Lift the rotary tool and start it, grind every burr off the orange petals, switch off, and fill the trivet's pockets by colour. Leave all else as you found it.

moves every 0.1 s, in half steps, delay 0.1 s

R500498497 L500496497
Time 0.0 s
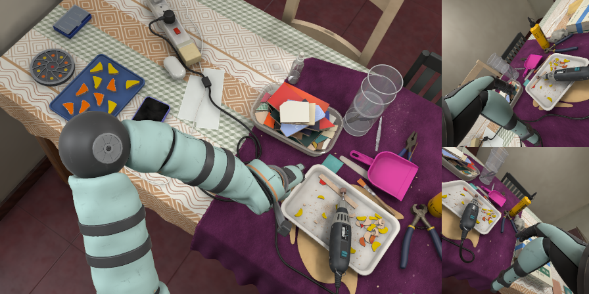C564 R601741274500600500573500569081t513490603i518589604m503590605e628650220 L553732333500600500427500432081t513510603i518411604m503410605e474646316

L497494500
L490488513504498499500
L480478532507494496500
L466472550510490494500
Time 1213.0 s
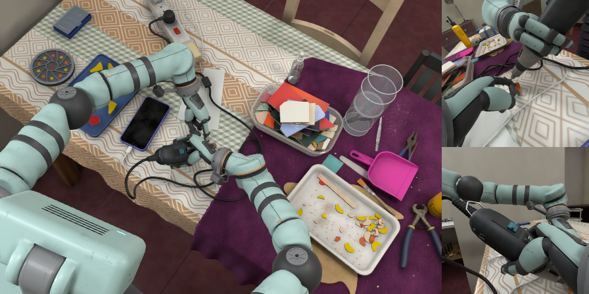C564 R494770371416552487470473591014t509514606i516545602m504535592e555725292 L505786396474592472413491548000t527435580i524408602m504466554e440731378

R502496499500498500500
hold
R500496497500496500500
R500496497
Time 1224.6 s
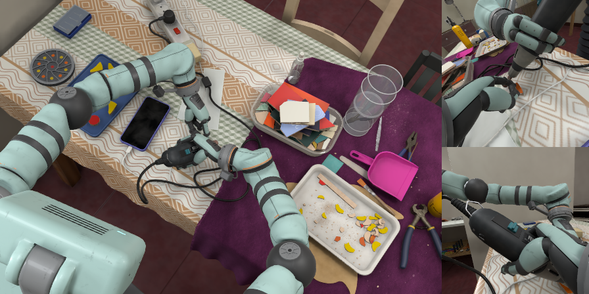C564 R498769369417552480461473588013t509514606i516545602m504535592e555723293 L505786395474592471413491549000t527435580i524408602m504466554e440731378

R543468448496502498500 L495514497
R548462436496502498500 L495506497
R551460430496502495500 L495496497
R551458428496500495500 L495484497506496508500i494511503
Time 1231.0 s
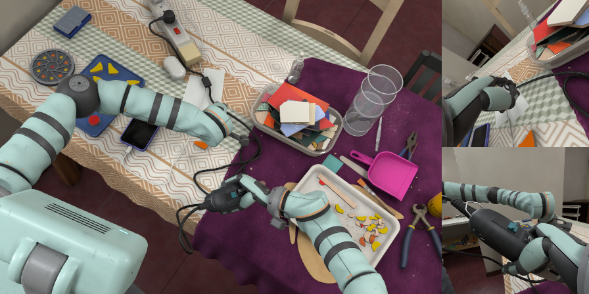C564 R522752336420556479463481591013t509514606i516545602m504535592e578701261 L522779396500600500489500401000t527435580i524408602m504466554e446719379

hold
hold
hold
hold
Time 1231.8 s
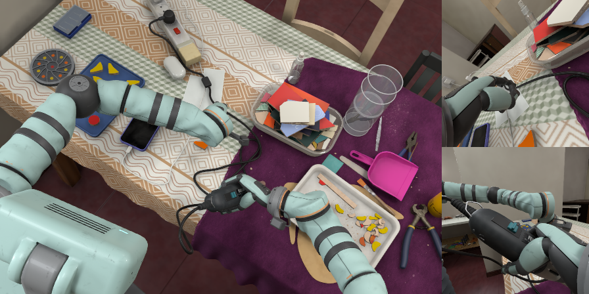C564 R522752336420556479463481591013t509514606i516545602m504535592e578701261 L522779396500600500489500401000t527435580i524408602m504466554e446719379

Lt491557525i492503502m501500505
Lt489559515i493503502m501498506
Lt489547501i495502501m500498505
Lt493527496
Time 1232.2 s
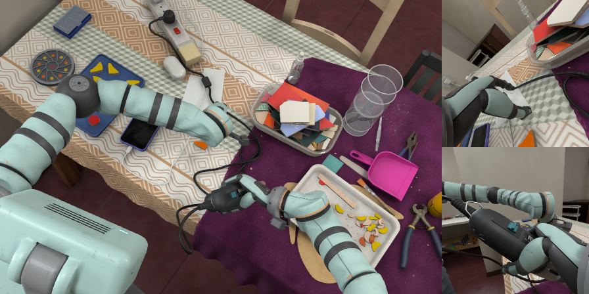C564 R522752336420556479463481591013t509514606i516545602m504535592e578701261 L522779396500600500489500401034t520484607i516410604m505466559e446719379

Lm500499502
hold
L495496497t499495500i499504501
L488498489502502499500t499489501i499509502
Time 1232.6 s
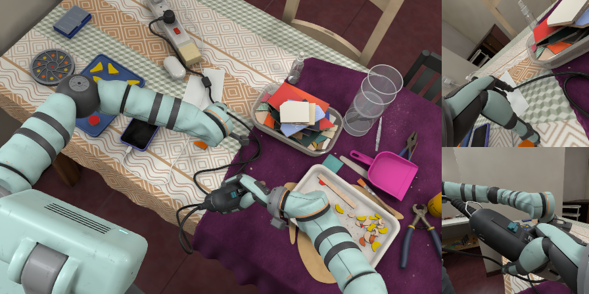C564 R522752336420556479463481591013t509514606i516545602m504535592e578701261 L522779396500600500489500401060t513510603i513411604m505464562e446719379

L478500480502504499500t500485501i500511501
L464504467500508500500t500487500i500513500e475496511
L459506461500508500500t500488500i500511500
L466504466500506500500t500488500i500511500
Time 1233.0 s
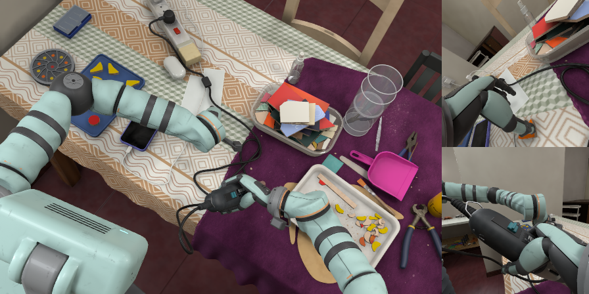C564 R522752336419555479463481591013t509514606i516545602m504535592e578701261 L518780392500600501486501401039t513496605i513424605m505464562e442719381

L476500478498504501500t500488500i500512500
L488498489t500490500i500512500
Lt500496499i500506499
Lt500502500i500501500
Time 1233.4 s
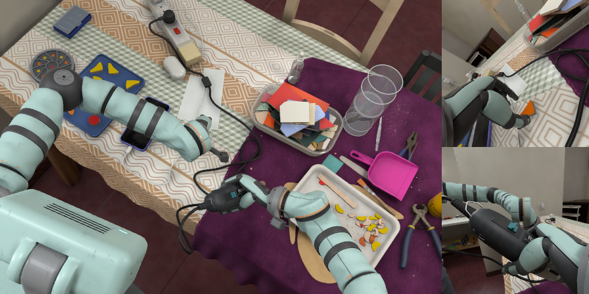C564 R522752336420556479463481591013t509514606i516545602m504535592e578701261 L513781387500600500482500402017t513481605i513440605m505464562e438719382

Lt500499500i500502500
Lt501488497i502513497m500500499
L499502498t500499500i500501500m499500500
L499512498500502500500t500497500i500503500m499500500
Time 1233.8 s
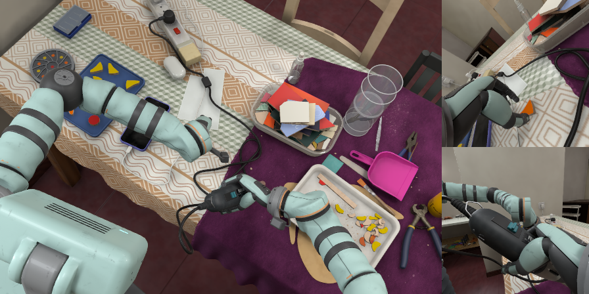C564 R522752336420556479463481591013t509514606i516545602m504535592e578701261 L513781387500600500482500402012t513479604i513444605m505464562e438719382

L499518498t500504501i499495501m500500501
L499520498t500502501
L499514498
L497508500
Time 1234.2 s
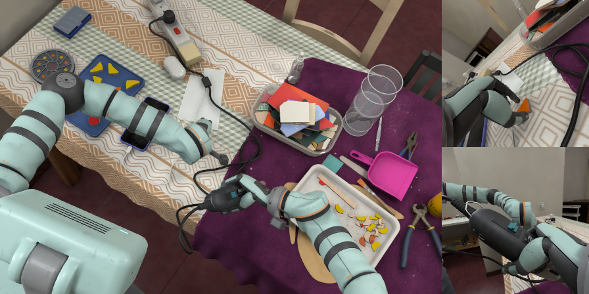C564 R522752336420556479463481591013t509514606i516545602m504535592e578701261 L513785387500600500481500402012t513478604i513443605m505464563e438721381

hold
hold
hold
Lt500494500i500503501
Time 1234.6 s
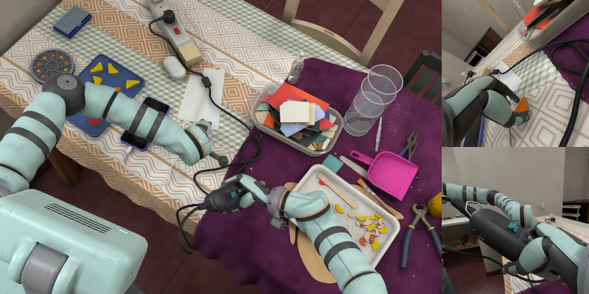C564 R522752336420556479463481591013t509514606i516545602m504535592e578701261 L513787388500600500482500402014t513479605i513442605m505464563e438722381

hold
Lt500494500i500505500
Lt500494500i500507500
Lt500497499i500504499
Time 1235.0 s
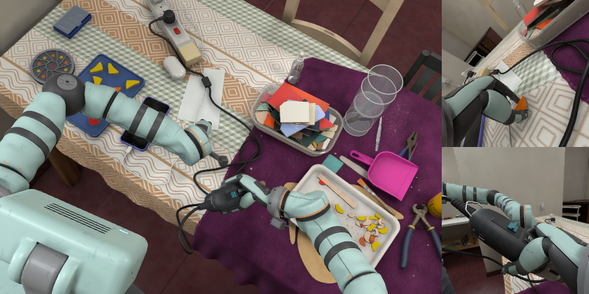C564 R522752336420556479463481591013t509514606i516545602m504535592e578701261 L513787388500600500482500402008t513474605i513445606m505464563e438722381

Lt500495498i500506498m500500498
L499498498i501506498m500500497
hold
Lm500500497
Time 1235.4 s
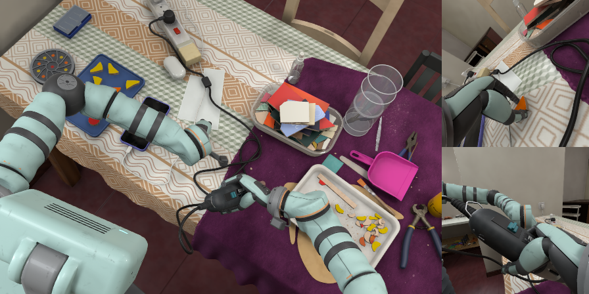C564 R522752336420556479463481591013t509514606i516545602m504535592e578701261 L513787388500600500482500402007t513474605i513447606m505463561e438722381

L497496497
Lm500500498
Lm500500498
hold
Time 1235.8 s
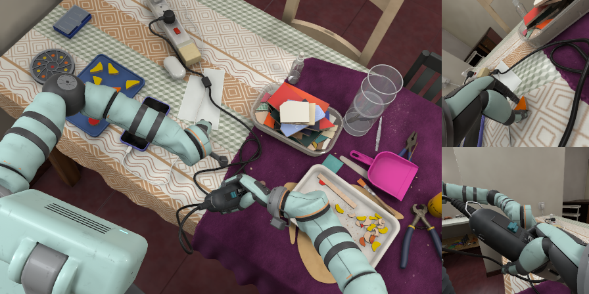C564 R522752336420556479463481591013t509514606i516545602m504535592e578701261 L513787387500600500482500402007t513474604i513447606m505463558e438722381

hold
L499494498500506500500
L499494498500516500500
L499494498500534500500
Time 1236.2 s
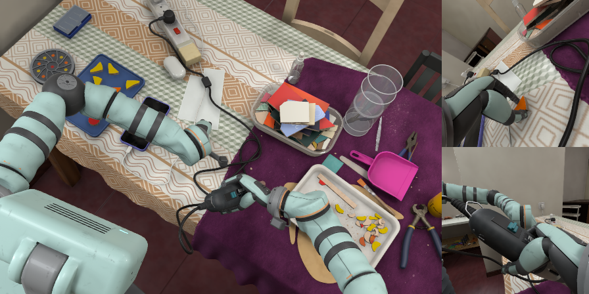C564 R522752336420556479463481591013t509514606i516545602m504535592e578701261 L513787387500600500478500402007t513474604i513447606m505463557e437722382

L497496497500550500500
L497496497499558498500
L499496496499562498500e461490510
L499496496502562499500
